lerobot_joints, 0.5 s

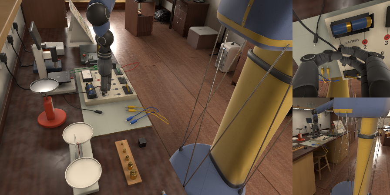R joints 77 32 -110 100 -64 -16 -105, 677 -136 832, 2 1 -100, -17 -99 -1, 0, tips 0 -8 155, 15 9 157, -15 6 159. Torso joints 893. Base. Camera 733 730 1431, -24 -77 -59, -97 23 9
{"j1.pos": 76.9, "j2.pos": 32.2, "j3.pos": -110.3, "j4.pos": 99.8, "j5.pos": -63.8, "j6.pos": -16.2, "j7.pos": -104.5, "grip.pos": 0, "thumb_x.pos": 0.0, "thumb_y.pos": -8.5, "thumb_z.pos": 154.5, "index_x.pos": 15.2, "index_y.pos": 9.2, "index_z.pos": 156.5, "middle_x.pos": -15.2, "middle_y.pos": 5.9, "middle_z.pos": 159.0, "t1.pos": 892.8, "forward.pos": 0.0, "left.pos": 0.0, "turn_left.pos": 0.0}

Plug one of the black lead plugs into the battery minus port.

{"j1.pos": 76.6, "j2.pos": 32.5, "j3.pos": -110.4, "j4.pos": 99.5, "j5.pos": -63.7, "j6.pos": -15.8, "j7.pos": -105.1, "grip.pos": 0, "thumb_x.pos": 0.0, "thumb_y.pos": -8.2, "thumb_z.pos": 156.7, "index_x.pos": 15.2, "index_y.pos": 6.4, "index_z.pos": 158.8, "middle_x.pos": -15.2, "middle_y.pos": 5.7, "middle_z.pos": 159.1, "t1.pos": 892.1, "forward.pos": 0.0, "left.pos": 0.0, "turn_left.pos": 0.0}
